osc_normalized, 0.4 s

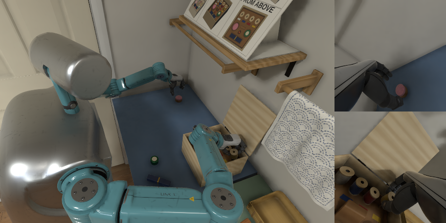R 647 -161 125, 33 -11 -94, 91 -21 34, 21, tips 15 29 124, 22 62 125, 4 68 125. L 651 346 108, 13 5 -99, -94 -32 -14, 61, tips 15 -9 124, 21 -85 125, 4 -85 125. Base. Camera 164 -501 807, 33 67 -67, 90 -43 2

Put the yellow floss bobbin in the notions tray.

[-0.009, 0.002, -0.028, 0.004, 0.082, -0.014, 0.87, 0.000, 0.000, 0.000, 0.000, 0.000, 0.000, 0.000, 0.000, 0.000, 0.000, 0.000, 0.000, 0.000, 0.000, 0.000, -0.29, 0.000, 0.000, 0.000, 0.000, 0.000, 0.000, 0.000, 0.000, 0.000, 0.000, 0.000, 0.000]
